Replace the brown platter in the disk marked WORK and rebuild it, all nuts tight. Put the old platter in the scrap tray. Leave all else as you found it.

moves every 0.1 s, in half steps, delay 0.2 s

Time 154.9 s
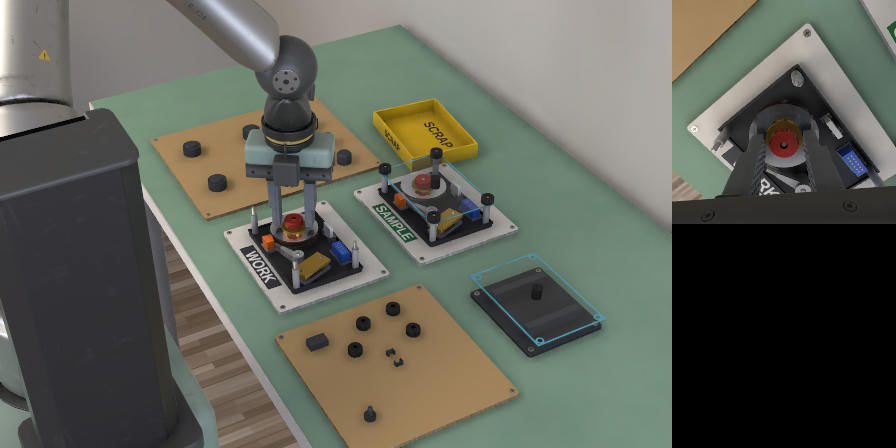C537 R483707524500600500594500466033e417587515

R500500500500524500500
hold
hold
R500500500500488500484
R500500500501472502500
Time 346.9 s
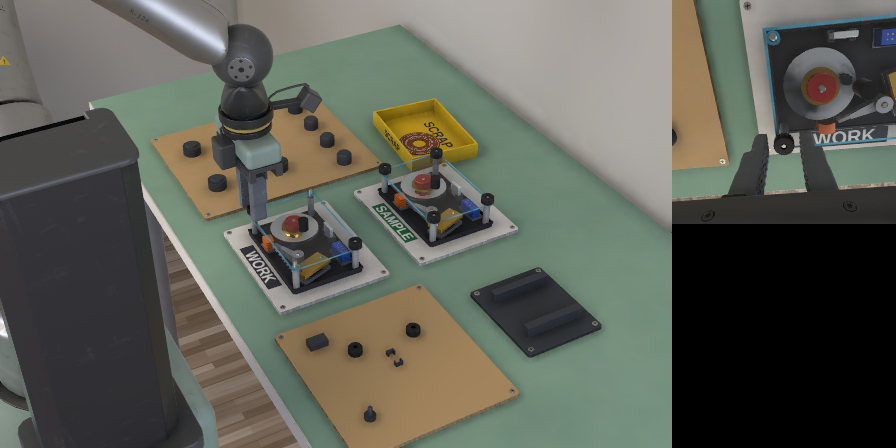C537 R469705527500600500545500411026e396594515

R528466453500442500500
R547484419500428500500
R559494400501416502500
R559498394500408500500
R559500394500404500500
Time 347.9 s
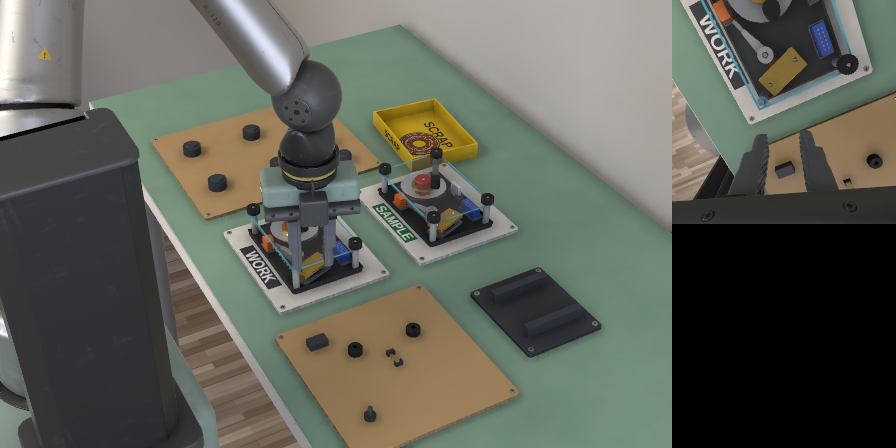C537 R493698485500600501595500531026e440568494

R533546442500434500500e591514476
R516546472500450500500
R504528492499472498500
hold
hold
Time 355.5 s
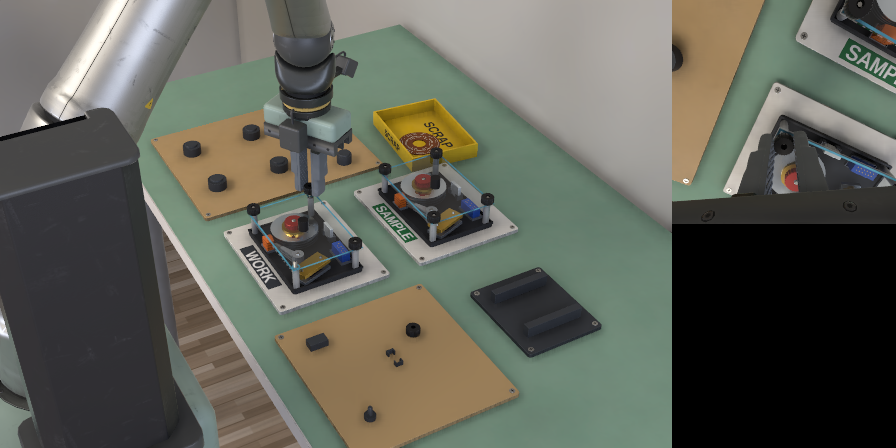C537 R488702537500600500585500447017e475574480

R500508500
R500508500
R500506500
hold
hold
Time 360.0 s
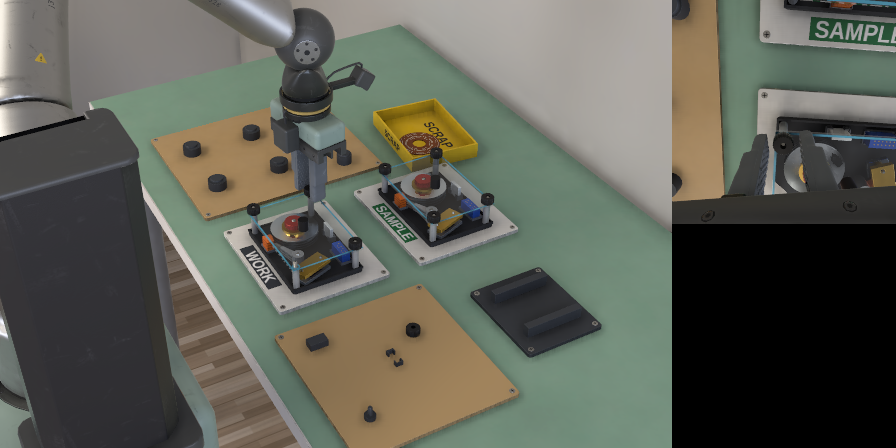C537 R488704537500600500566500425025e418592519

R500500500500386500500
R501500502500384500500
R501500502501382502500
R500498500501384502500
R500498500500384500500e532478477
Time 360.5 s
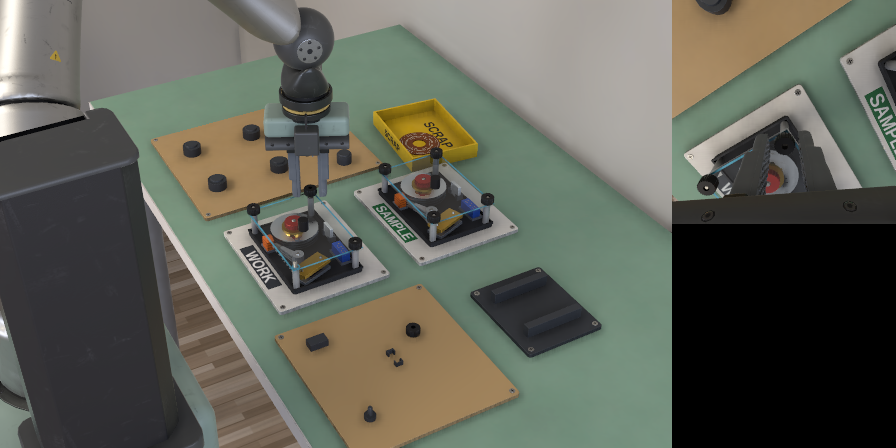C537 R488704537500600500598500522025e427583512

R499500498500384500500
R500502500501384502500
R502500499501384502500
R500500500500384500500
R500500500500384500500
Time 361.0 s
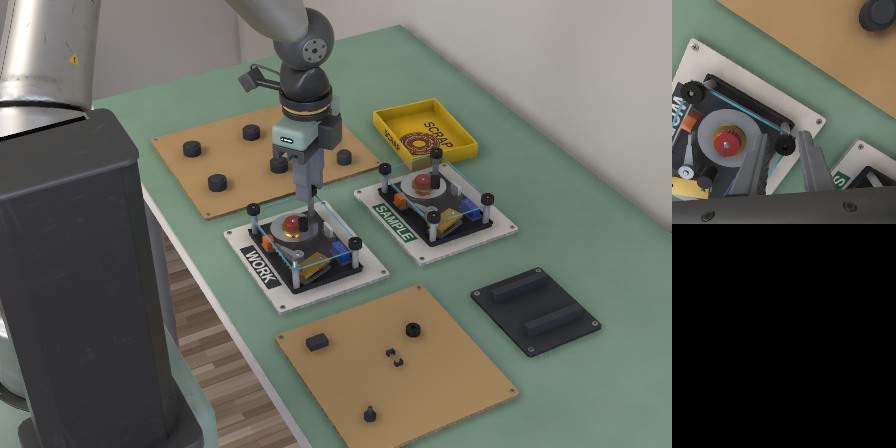C537 R488704537500600500524500597025e438577506

R500500500500384500500
R500500500500384500500
R498500501500384500500
R500500500500386500500
R500500500498386501500
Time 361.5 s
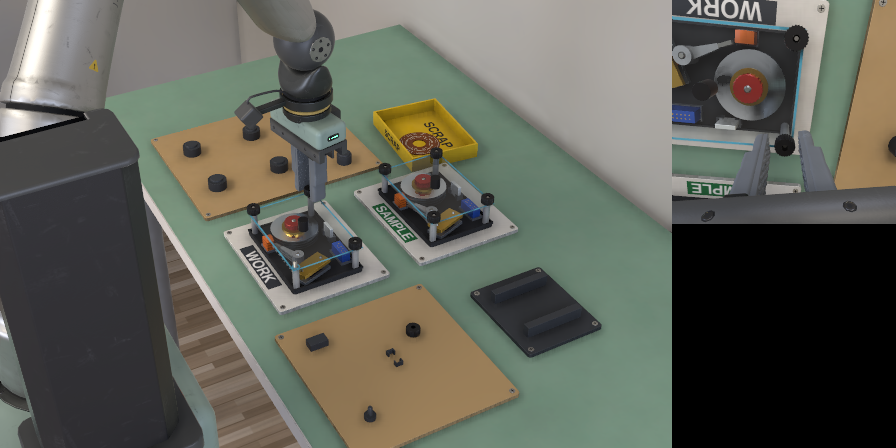C537 R488704537500600500424500564025e448574499

R500498500498384501500
R500500500501384502500
R502500499501384502500
R502500499500384500500
R500500500500384500500
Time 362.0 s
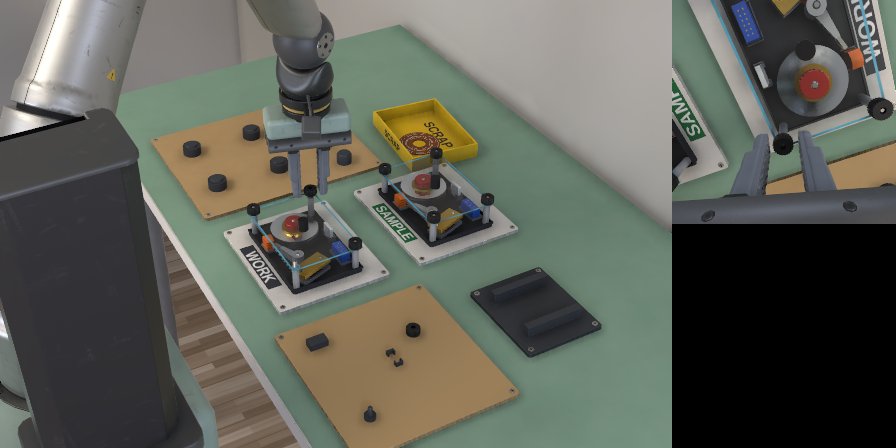C537 R488704537500600500408500461025e458573493

R497500499500384500500
R500500500500386500500
R500502500500386500500
R500502500501384502500
R500500500501384502500
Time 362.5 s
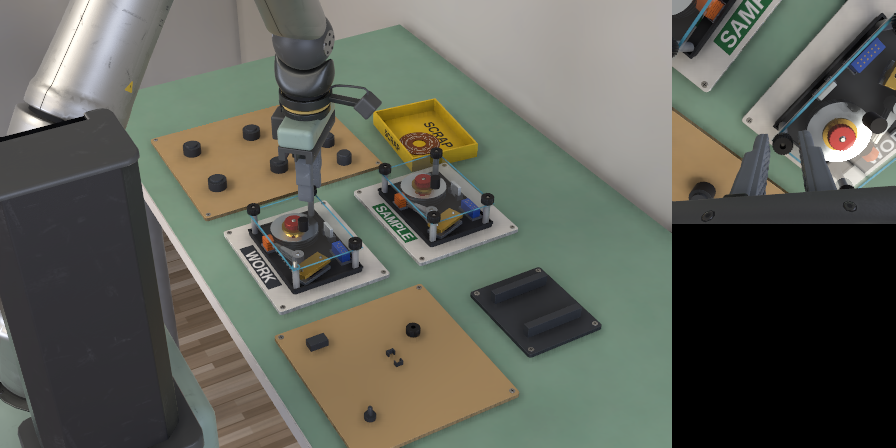C537 R488704537501600500494500400025e467573487

R500498500500384500500
R500500500500392500500e527506485
R500500500500434500500
R500500500500478500500
hold
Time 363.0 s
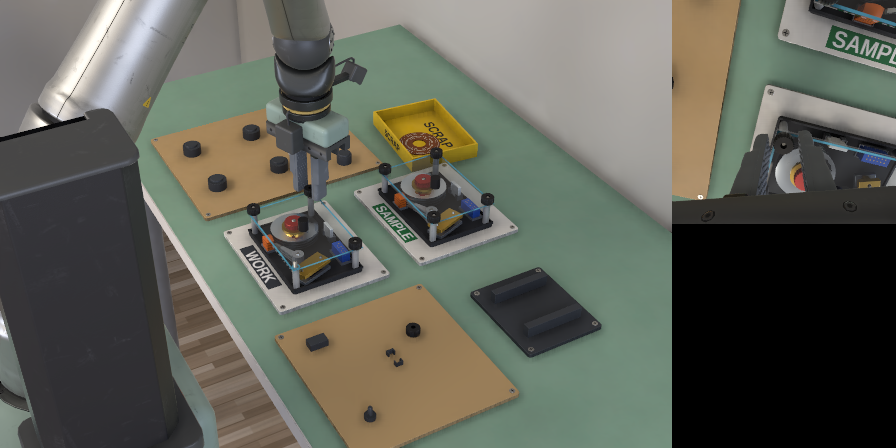C537 R488704537500600500583500444025e475575482

hold
R500500500500510500487
R500500500500526500500
R500500500500564500500
R500500500500600500500
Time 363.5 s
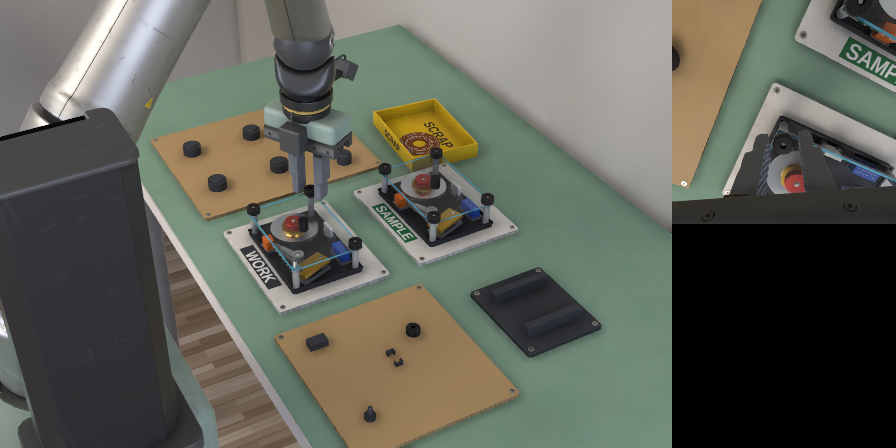C537 R488704537500600500582500443017e474575482

R500500500500614500500
R502500499500618500500
R502500499499618498500
R502500499499618498500
R502500499500616500500
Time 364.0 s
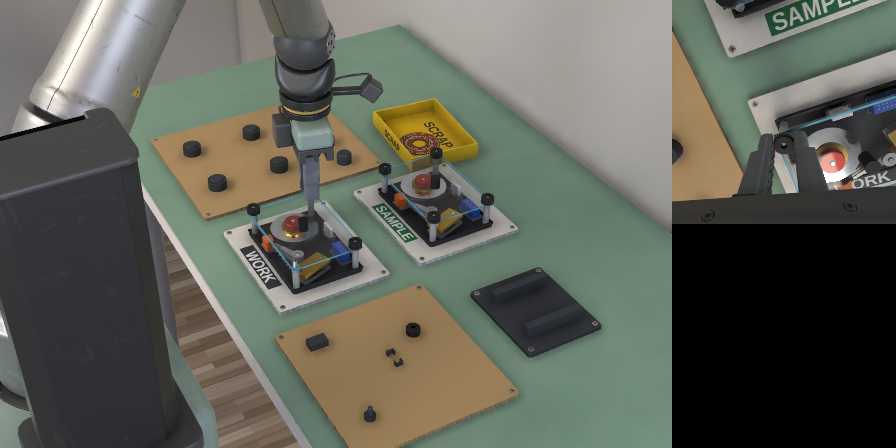C537 R488704537500600500499500400017e465573488

R501500497500618500500
R501500497499618498500
R501500497497618499500
R501500497498616501500
R499500496500616500500
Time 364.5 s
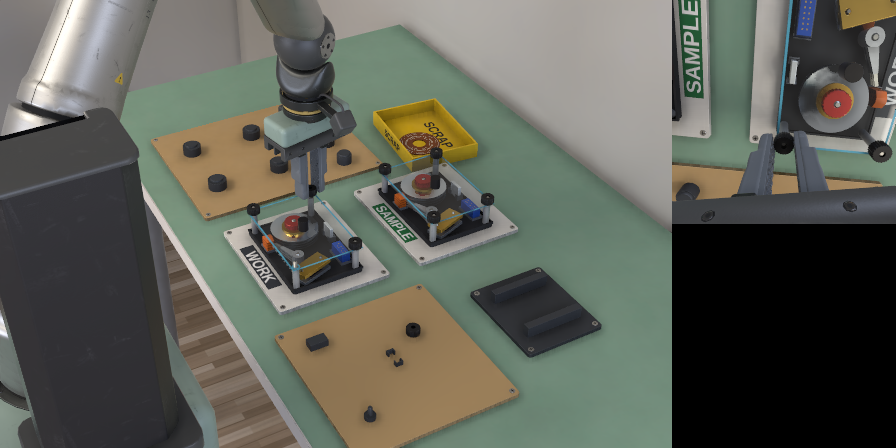C537 R488704537500600500410500457017e456573494

R499500496500618500500
R499500496498618501500
R499500496498616501500
R499500496498618501500
R499500496498618501500
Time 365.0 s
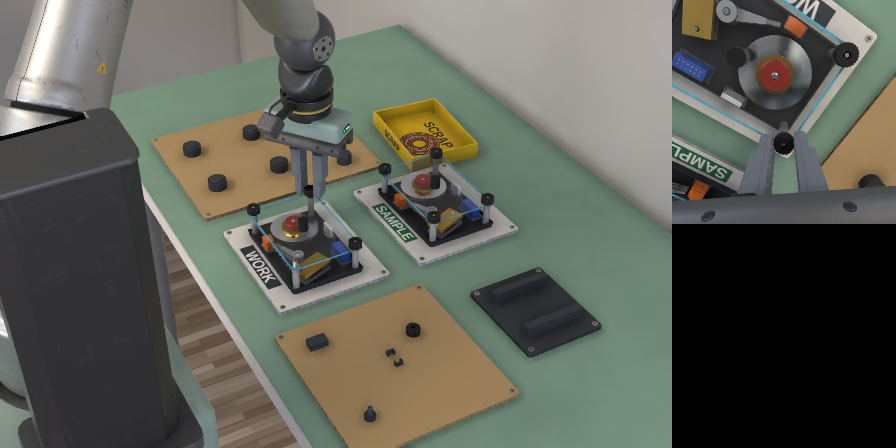C537 R488704537500600501422500563017e446574500

R497500497498618501500
R497500499498616501500
R497500499500616500500
R497500499500618500500
R497500499500618500500
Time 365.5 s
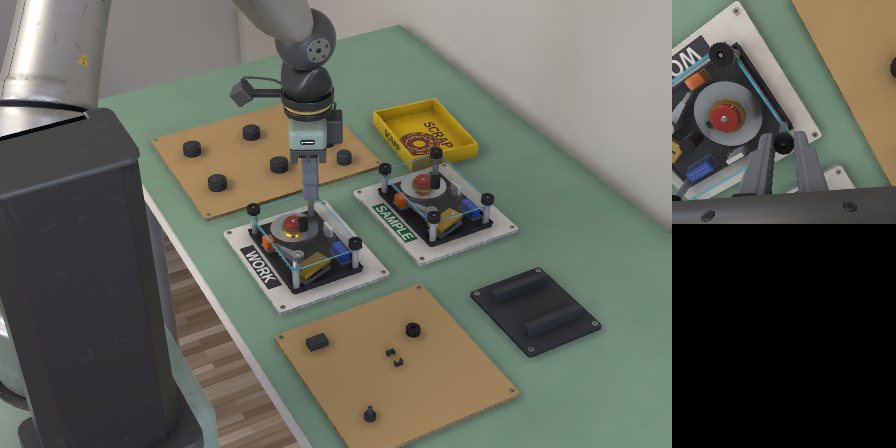C537 R488704537500600500522500597017e436578507

R497500499500618500500
R497500499498618501500
R498500501498616501500
R498500501499616498500
R500500500499618498500
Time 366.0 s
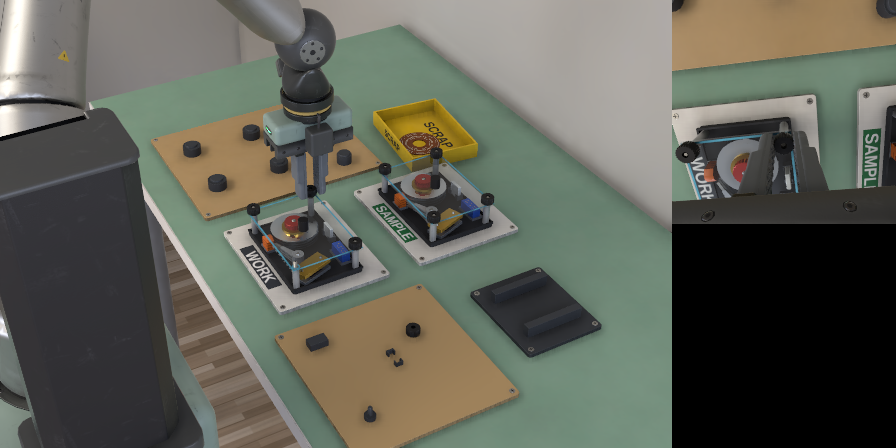C537 R488704537500600500598500522017e425585514

R500500500500618500500e460538526
R500500500500618500500
R500500500499610498500
R500500500499568498500
hold
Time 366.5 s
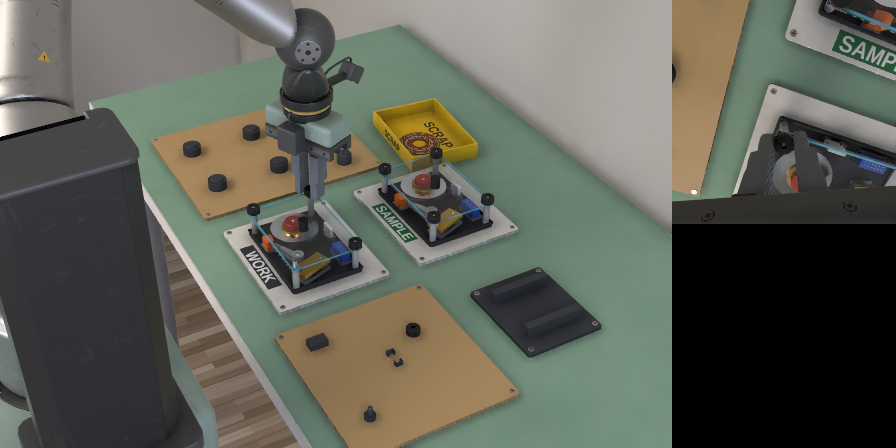C537 R488704537500600500563500422017e415594520

hold
R500500500500500500500
R500500500500498500510
R500500500500490500508
R500500500500476500500
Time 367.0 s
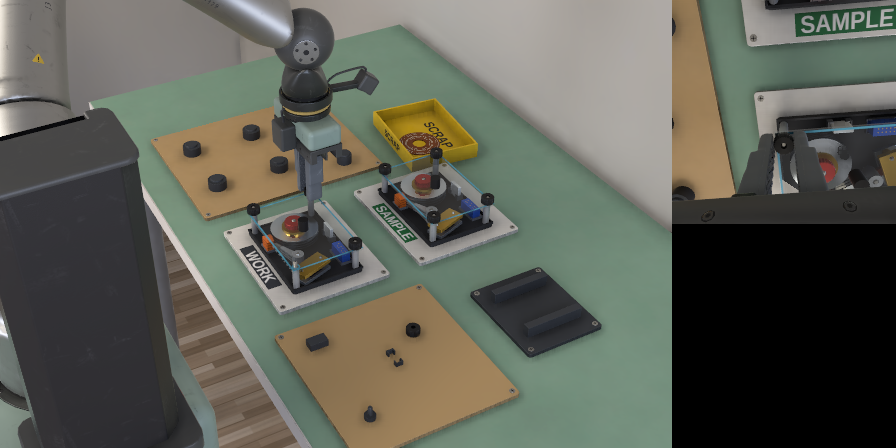C537 R488704537500600500547500412025e415595521

R502500499500438500500
R500500500500400500500
R499500498500386500500
R499500498498382501500
R502500499498382501500
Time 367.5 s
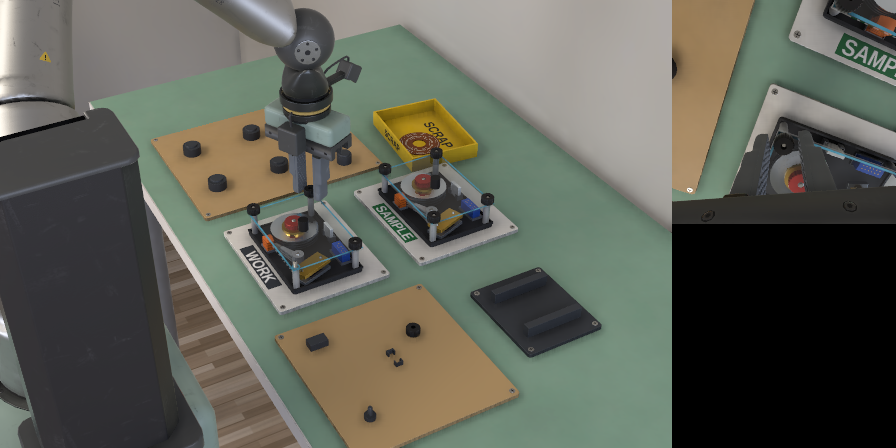C537 R488705537500600500592500460025e420589517

R501500502501382502500
R500498500501382502500e534474476
R500498500500384500500
R500500500500384500500
R500500500501382502500
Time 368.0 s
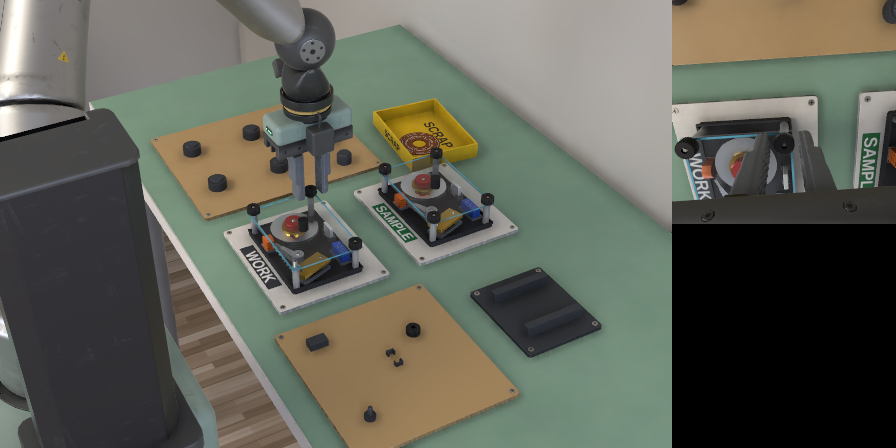C537 R488704537500600500576500565025e430582511

R500500500501382502500
R500500500500382500500
R500500500500382500500
R499500498500382500500
R500500500500384500500
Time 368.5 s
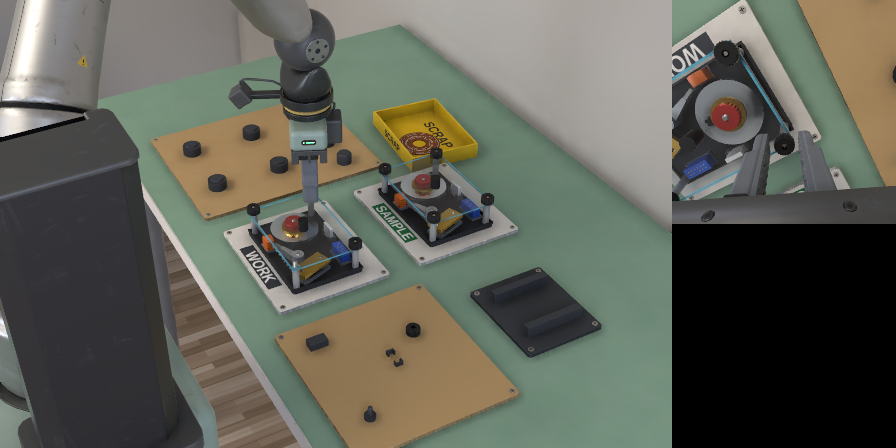C537 R488705537500600500474500596025e441576504

R500500500498384501500
R500500500500382500500
R500500500501382502500
R500500500501384502500
R500500500500384500500
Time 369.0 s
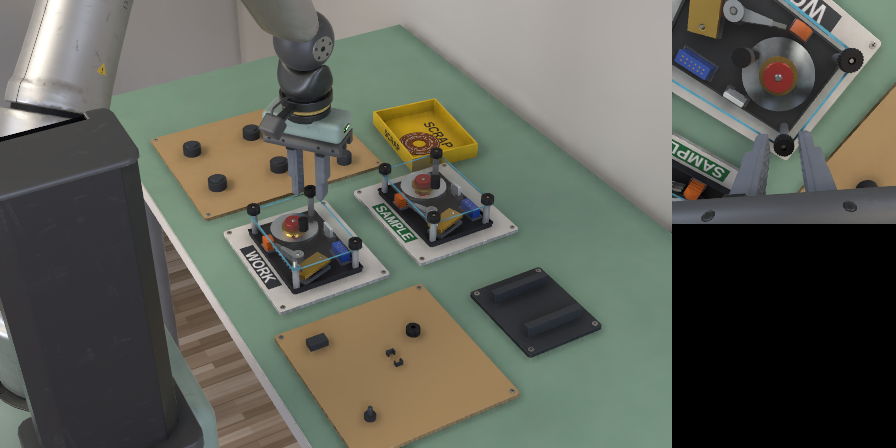C537 R488704537500600500402500518025e451574497

R500500500500384500500
R500500500500384500500
R500500500500382500500
R500500500500382500500
R500500500500384500500
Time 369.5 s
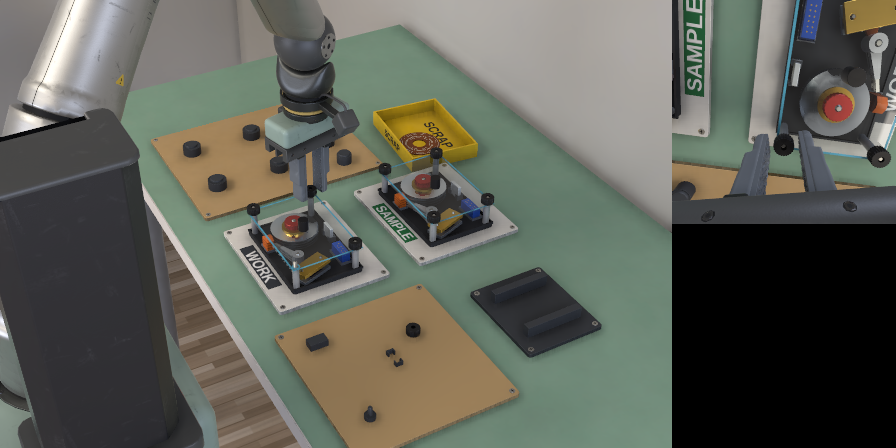C537 R488704537500600500441500419025e461573491

R500500500500384500500
R500500500500382500500
R500500500500382500500
R500500500500382500500
R500500500501392502500
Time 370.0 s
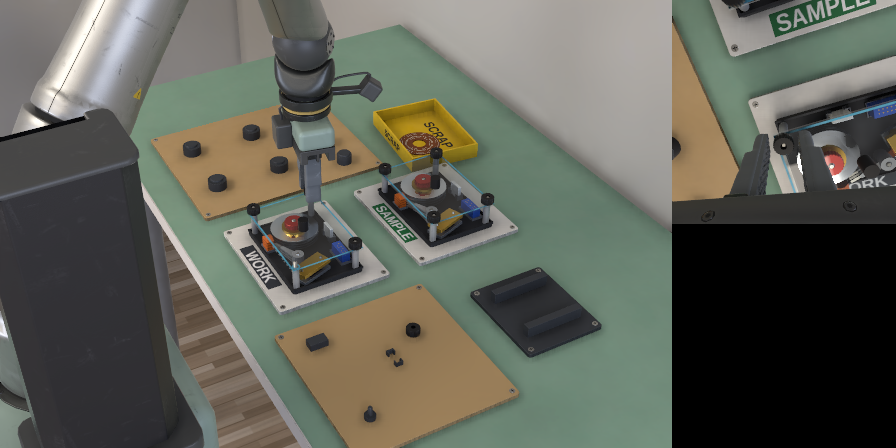C537 R488704537501600500547500412025e471574484

R500500500501434502500
R500500500500476500500
hold
hold
R502500499500512500487
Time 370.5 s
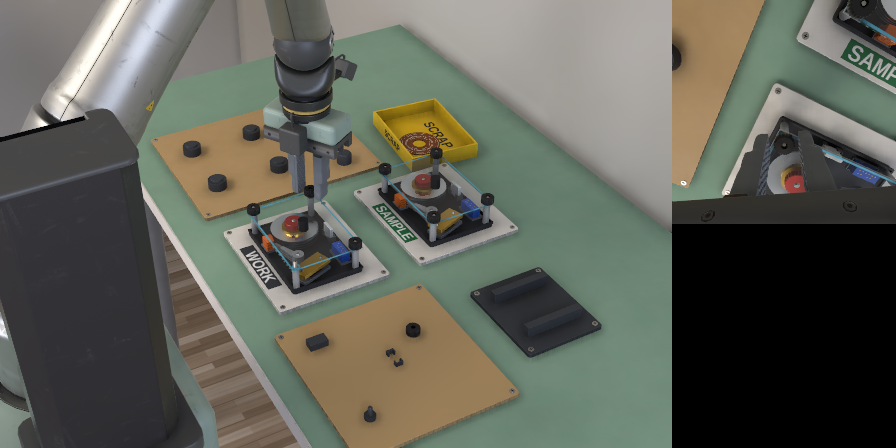C537 R488704537500600500585500448025e476576481

R500500500500528500500
R500500500500564500500
R500500500500598500500
R500500500500614500500e459490529
R500500500500618500500
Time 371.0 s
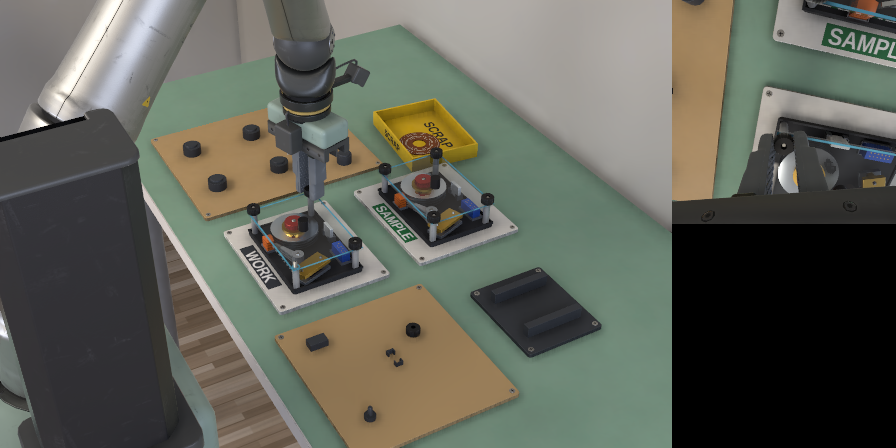C537 R488704537500600500553500415017e472574484

R499500498500618500500
R499500498498616501500
R499500498497618499500
R499500498497618499500
R499500498500616500500
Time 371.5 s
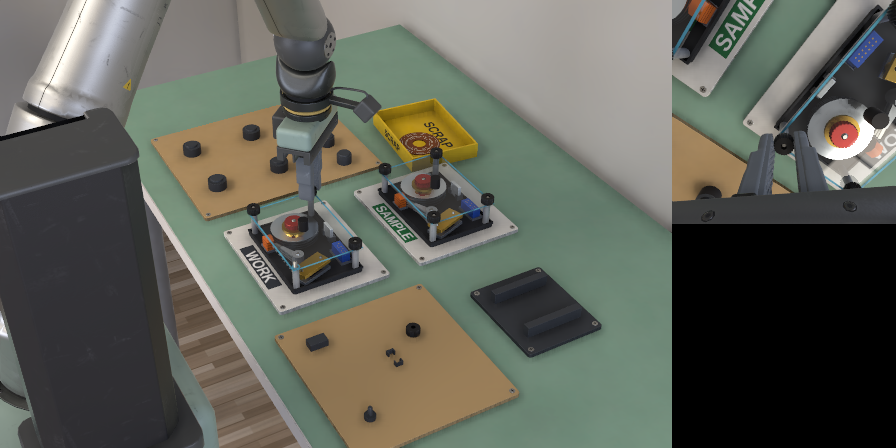C537 R488704537500600500446500416017e461573491

R499500498500616500500
R499500498498618501500
R499500498498618501500
R499500498498616501500
R499500498500616500500
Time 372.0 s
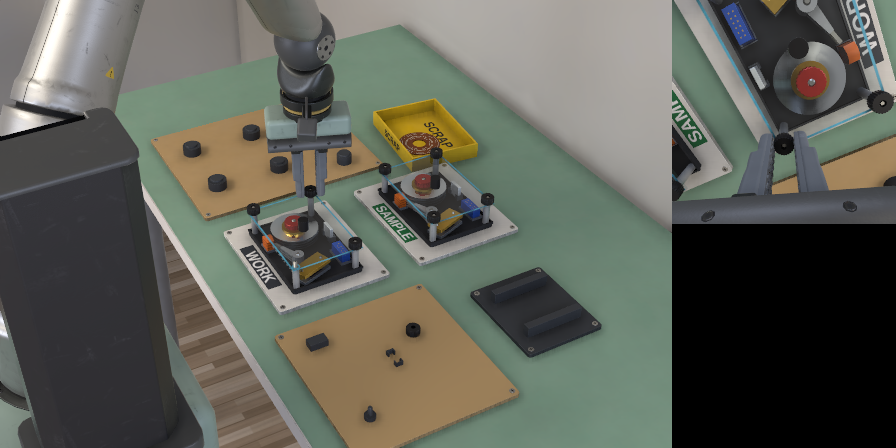C537 R488704537500600500401500512017e452573497

R499500498500618500500
R499500498498618501500
R499500498498616501500
R499500498499618498500
R499500498499618498500
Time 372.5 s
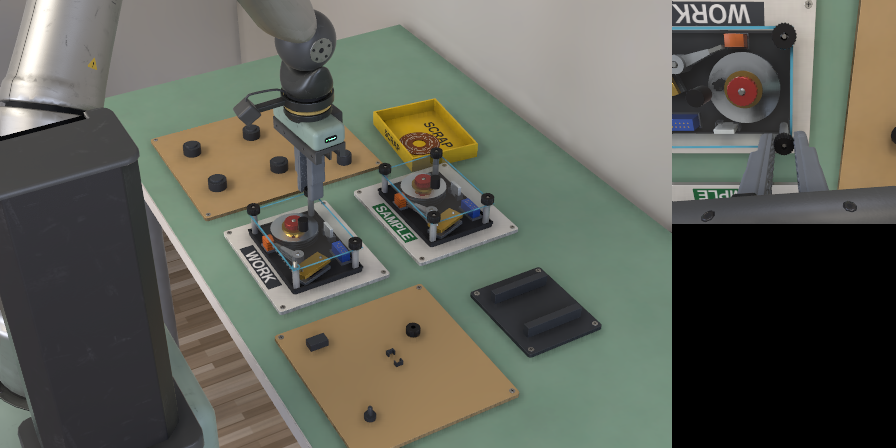C537 R488705537500600500467499594017e442576503

R499500498498616501500
R499500498498616501500
R499500498500618500500
R499500498499618498500
R499500498499618498500
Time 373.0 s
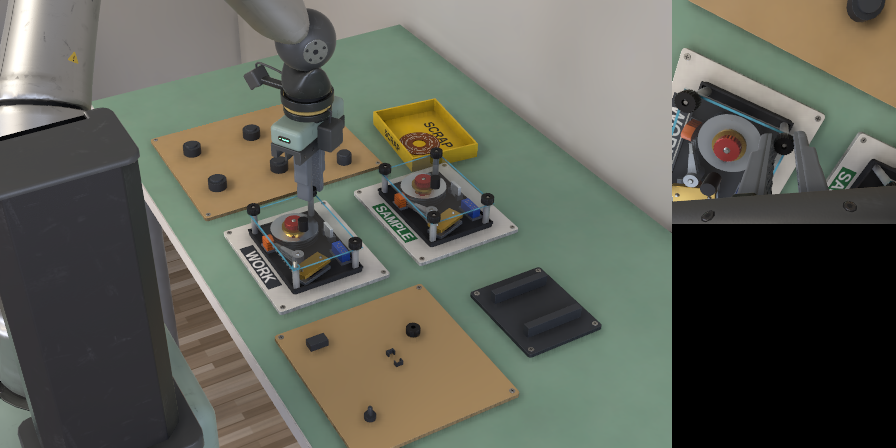C537 R488705537500600501571500570017e432581510

R499500498500618500500
R499500498500618500500e456536527
R499500498498618501500
R499500498497618499500
R499500498497616499500
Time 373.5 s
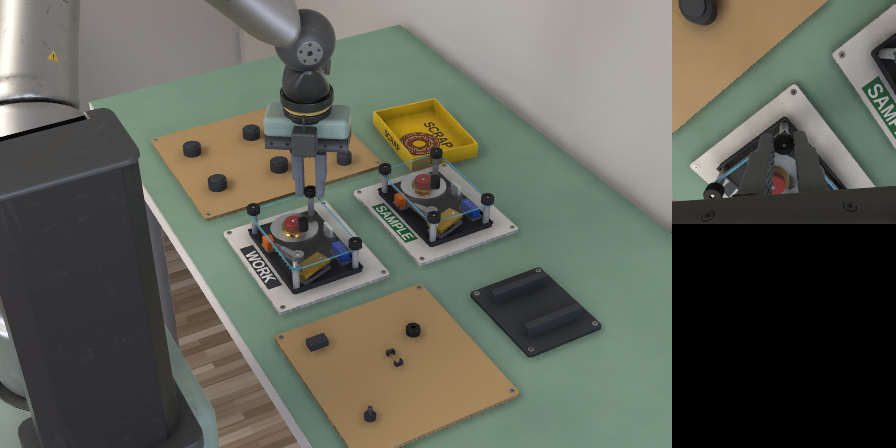C537 R488705537500600501594500467017e420589517

R499500498500608500500
R499500498500568500500
hold
R499500498498504501500
hold
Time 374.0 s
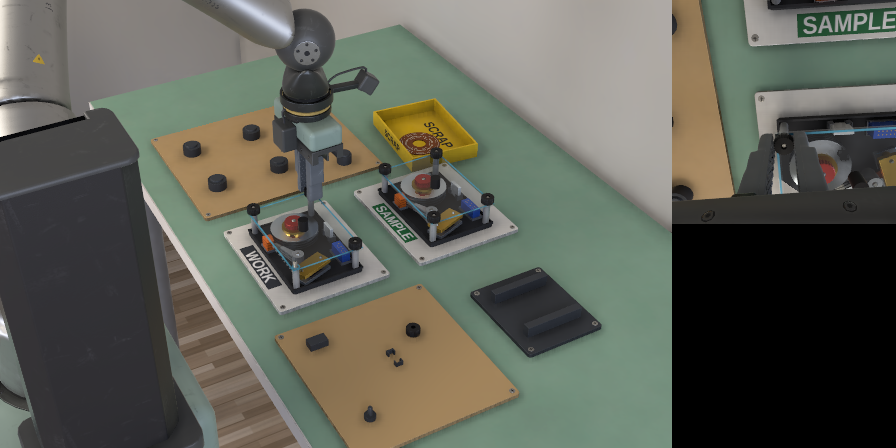C537 R488705537500600501546501411017e415595521

hold
R499500498500490500510
R499500498500474500508
R500500500500438500500
R501500502500406500500
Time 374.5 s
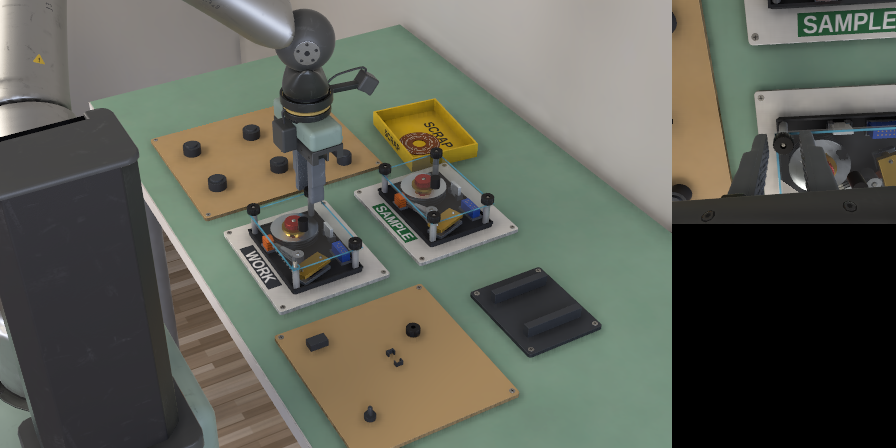C537 R488705537500600500554500416025e415595520

R500500500500392500500
R500500500500390500500
R500500500500388500500
R500498500500388500500e529474480
R500498500500390500500
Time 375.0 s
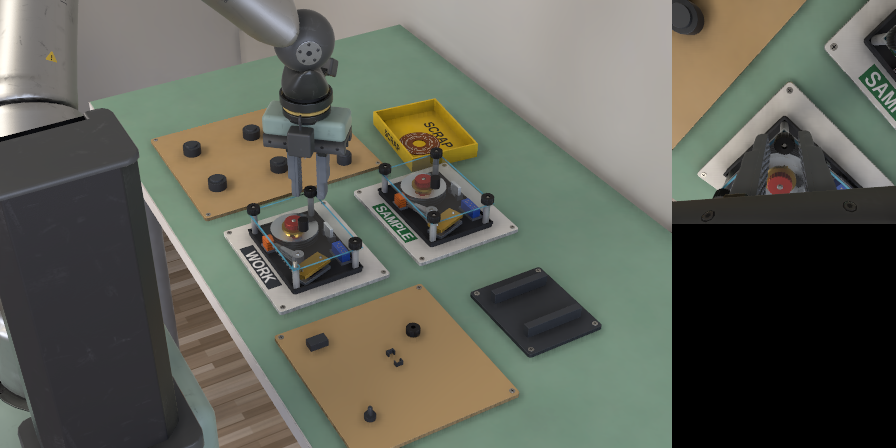C537 R488705537500600500600500498025e424586515

R500500500500390500500
R502500499501390502500
R500500500501390502500
R500500500500390500500
R500500500500388500500
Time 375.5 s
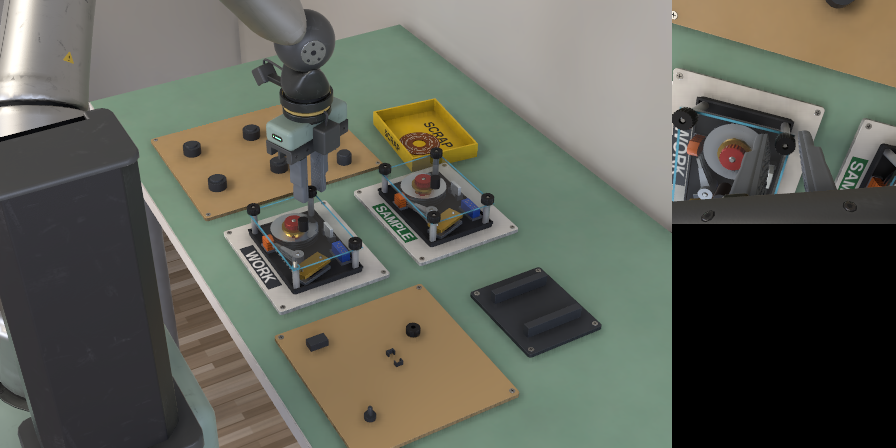C537 R488705537500600500551500586025e433580509

R500500500500388500500
R500500500500390500500
R500500500500390500500
R500500500498390501500
R500500500498390501500
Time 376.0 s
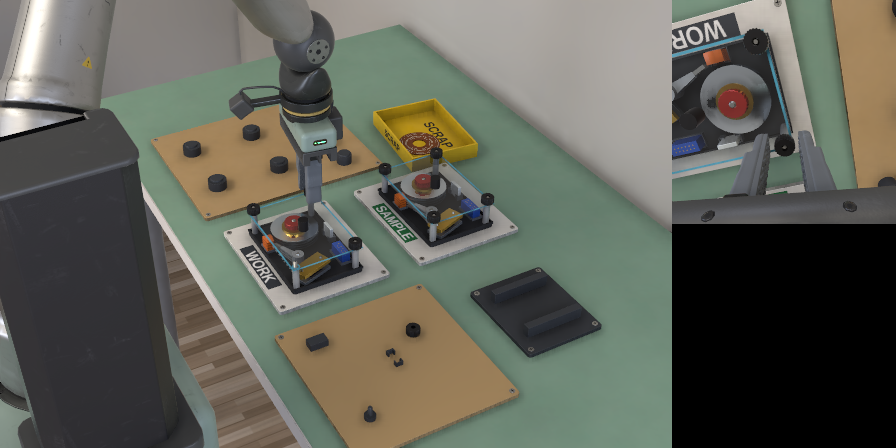C537 R488705537500600500450500586025e443575502

R500500500501390502500
R500500500501390502500
R500500500500390500500
R500500500500388500500
R500500500500388500500
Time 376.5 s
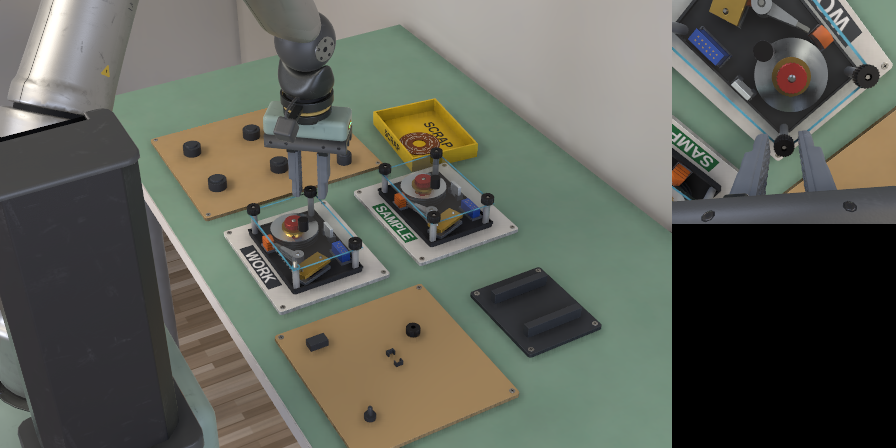C537 R488705537500600500400500499025e453574496

R500500500500390500500
R500500500500390500500
R500500500501390502500
R500500500501390502500
R500500500500390500500
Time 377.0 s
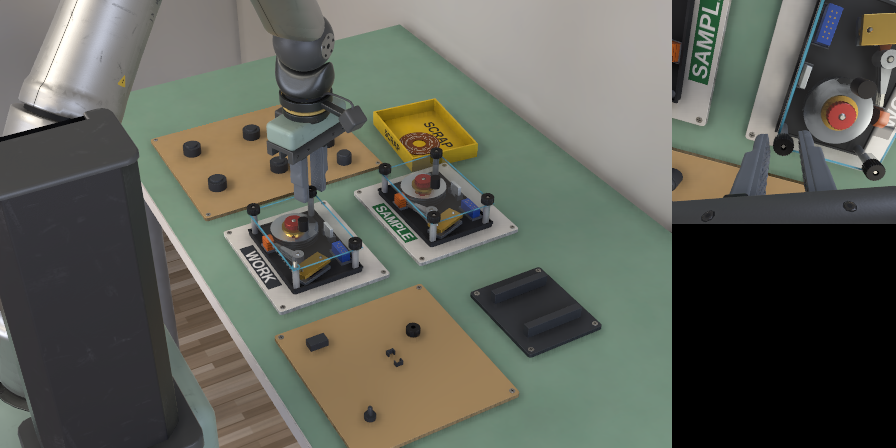C537 R488705537500600500452500412025e462573490

R500500500500390500500
R500500500500390500500
R502500499500398500500e526504483
R500500500500436500500
hold
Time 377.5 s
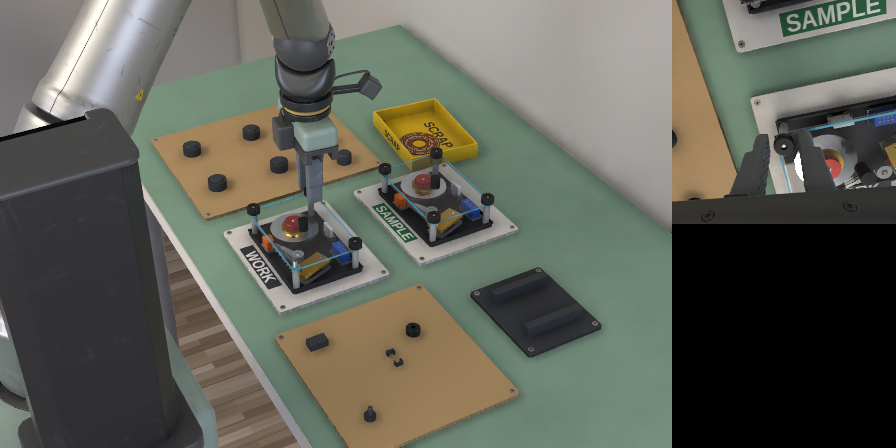C537 R488705537500600500551500414025e471574485

hold
hold
R499500498500510500485
R499500498500526500500
R500500500500562500500
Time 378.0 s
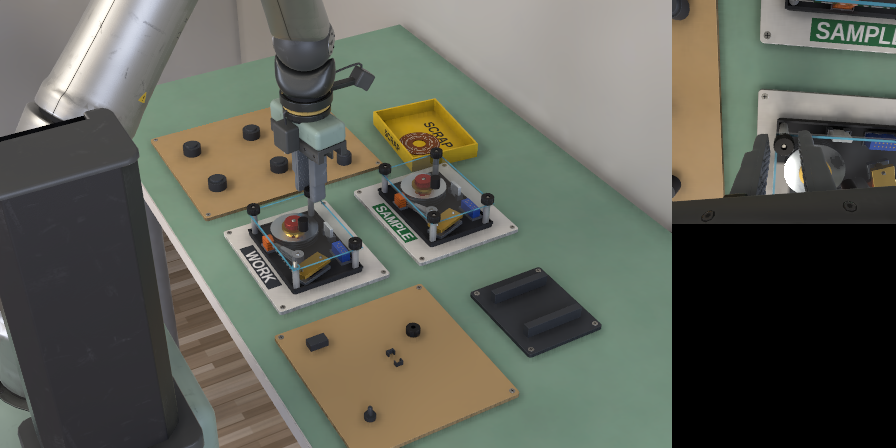C537 R488705537500600500557500418017e471574485

R500500500500598500500
R499500498500614500493
R499500498500616500500
R499500498500616500500
R499500498500616500500
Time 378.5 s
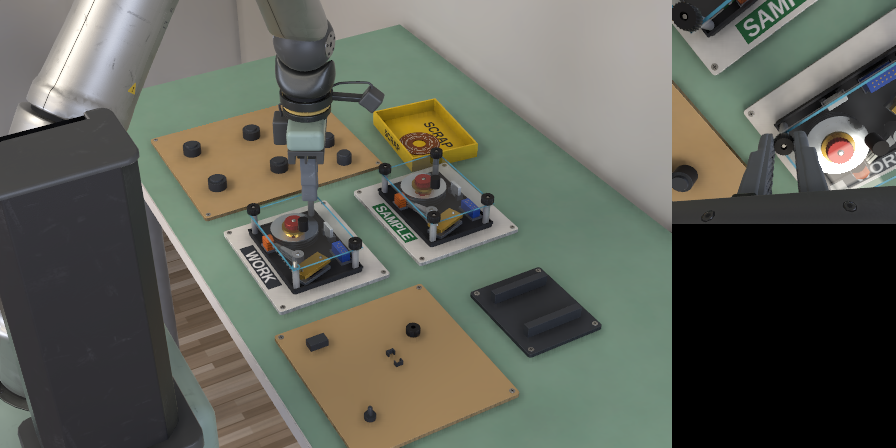C537 R488705537500600500474500403017e464573489

R499500498500618500500
R499500498500618500500
R499500498498616501500
R499500498498616501500
R499500498498616501500
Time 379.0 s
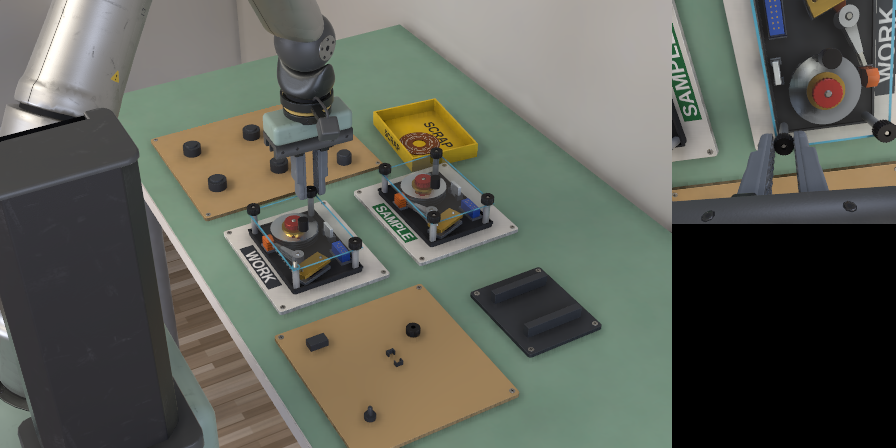C537 R488705537500600500402500481017e455573495

R499500498498616501500
R499500498498616501500
R499500498499616498500
R499500498499616498500
R499500498498616501500
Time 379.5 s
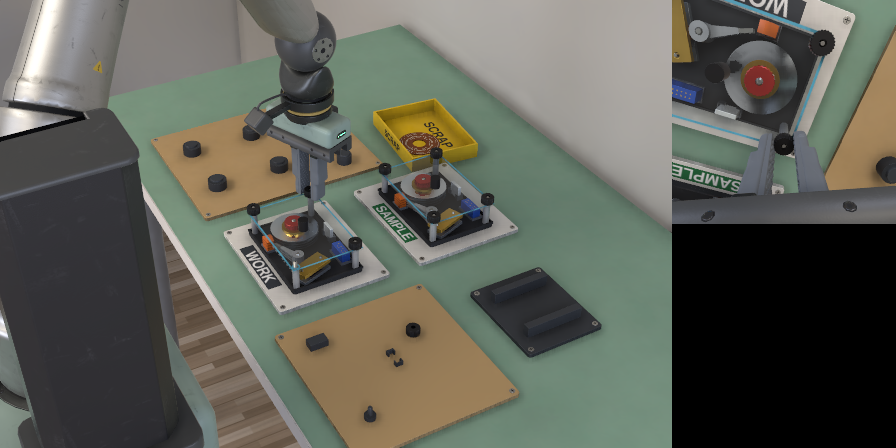C537 R488705537500600500439500579017e445575501

R499500498498616501500
R499500498500614500500e454520528
R499500498500614500500
R499500498499616498500
R499500498497616499500
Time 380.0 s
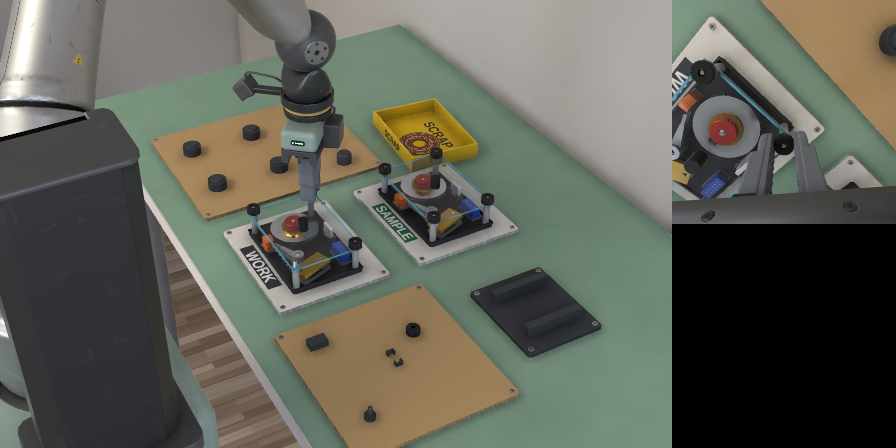C537 R488705537500600501543500590017e434580508

R499500498498616501500
R499500498500616500500
R499500498500616500500
R499500498500618500500
R499500498498618501500
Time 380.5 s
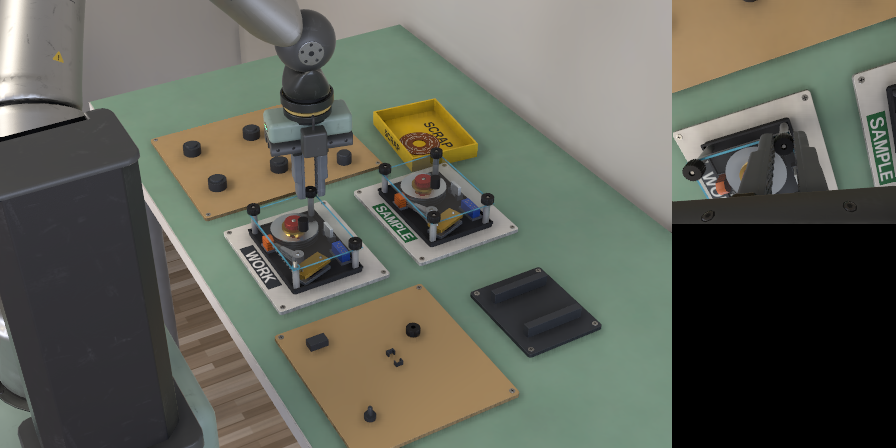C537 R488705537500600501600500502017e424587515

R500500500497618499500
R500500500499612498500
R500500500500584500500
R500500500500552500500
R502500499499524498500
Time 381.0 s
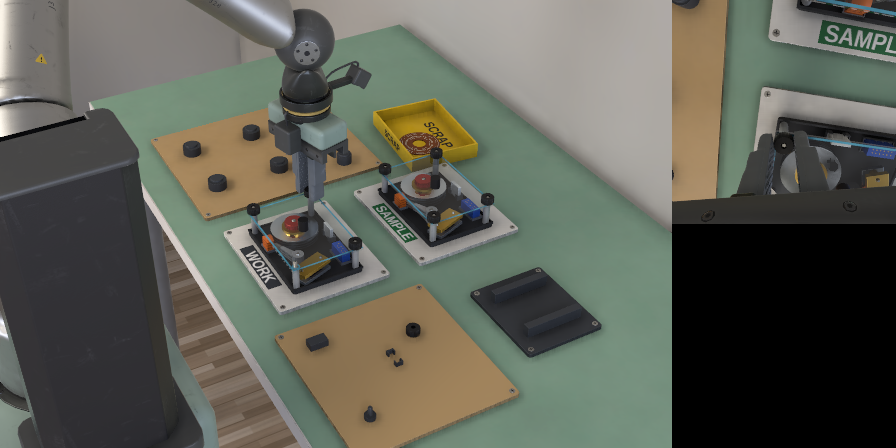C537 R488705537500600500556500417017e415595520

hold
R500500500500502500500
hold
R500500500500500500510
hold
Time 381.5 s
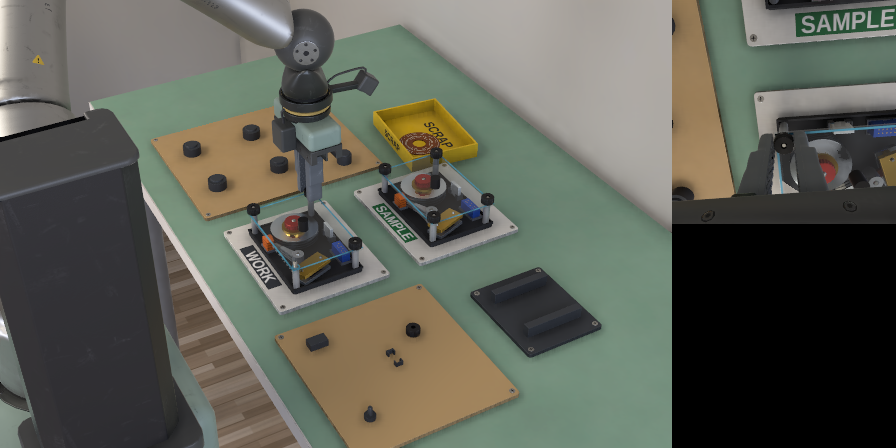C537 R488705537500600500546500411017e415596521

R501496497500496500500
R503478495500478500500
R508462485500454500500
R526468451500432500500
R545482415498416501500
